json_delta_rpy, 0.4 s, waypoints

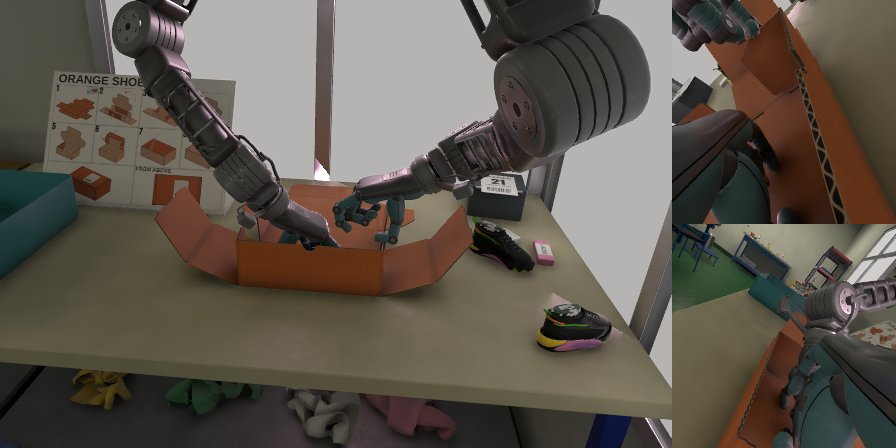R 99 -119 94, -24 16 -96, -79 54 29, 24, tips 13 20 106, 16 74 108, 6 44 74, -10 40 66. L 50 -21 -1, 8 14 -99, -93 36 -3, 24, tips 15 -19 106, 17 -73 107, 6 -44 74, -9 -40 67. Base. Camera -333 -773 495, 45 78 -43, 87 -49 4

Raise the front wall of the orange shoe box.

{"right": {"position": {"x": 5.2, "y": 6.2, "z": -1.2}, "rotation": {"roll": 0.1, "pitch": 0.1, "yaw": 0.1}, "grip": 0.26, "thumb": {"thumb_x": -1.0, "thumb_y": -1.4, "thumb_z": -0.1}, "index": {"index_x": 0.0, "index_y": -0.1, "index_z": 0.6}, "middle": {"middle_x": 0.0, "middle_y": 0.0, "middle_z": 0.1}, "ring": {"ring_x": 0.7, "ring_y": -0.7, "ring_z": 0.7}}, "left": {"position": {"x": -0.2, "y": 2.2, "z": -8.8}, "rotation": {"roll": 0.4, "pitch": -0.1, "yaw": 0.3}, "grip": 0.27, "thumb": {"thumb_x": 7.0, "thumb_y": 0.0, "thumb_z": 2.0}, "index": {"index_x": -1.0, "index_y": -4.0, "index_z": 3.0}, "middle": {"middle_x": 0.0, "middle_y": 0.0, "middle_z": 0.1}, "ring": {"ring_x": -0.7, "ring_y": 0.8, "ring_z": -0.4}}, "base": {"forward": -0.1, "left": 0.1, "turn_left": 0.0}}
